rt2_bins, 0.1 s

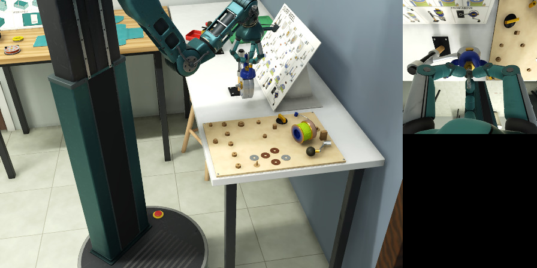R 214 442 188, 0 0 -100, 22 -98 0, 16, tips 0 -17 136, 13 7 136, -15 9 136. Base. Camera 910 -818 883, -48 66 -57, 82 57 -3

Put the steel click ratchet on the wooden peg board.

0 128 128 139 128 128 128 253 128 128 128 128 128 128 128 128 128 128 128 128
